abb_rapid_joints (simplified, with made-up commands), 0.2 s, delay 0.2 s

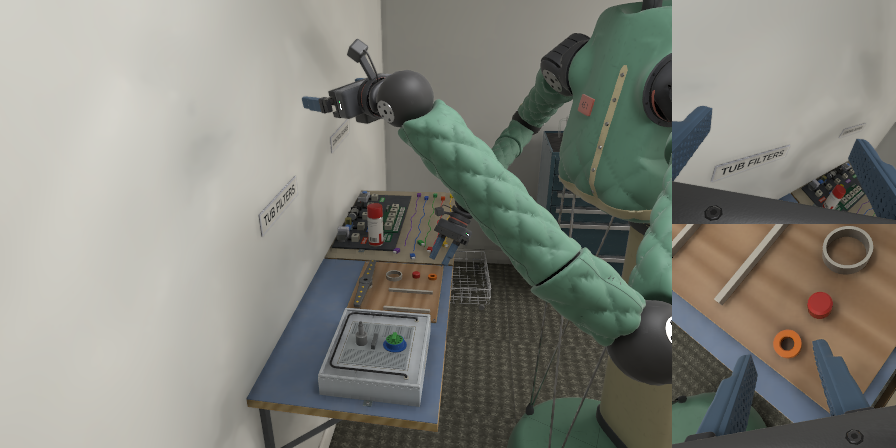R joints -34 58 -15 132 -165 42 29, 412 -329 63, 55 25 -80, 41 -91 0, 46. L joints 50 40 -27 114 -85 48 -10, 781 114 698, 38 -92 -7, -91 -39 13, 110. Torso joints 826. Camera 936 1116 884, -12 -90 -41, -98 17 -7
T_ROB_R: MoveAbsJ [-34.0,58.3,-15.2,132.5,-164.6,42.1,29.3], v10, fine, tool0;
T_ROB_R: g_MoveTo 45.8;
T_ROB_L: MoveAbsJ [50.2,39.8,-26.6,113.8,-85.1,48.0,-10.4], v10, fine, tool0;
T_ROB_L: g_MoveTo 110.0;
Set_torso [825.7];

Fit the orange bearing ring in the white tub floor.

T_ROB_R: MoveAbsJ [-31.5,51.4,-15.0,128.3,-161.7,42.5,20.9], v150, fine, tool0;
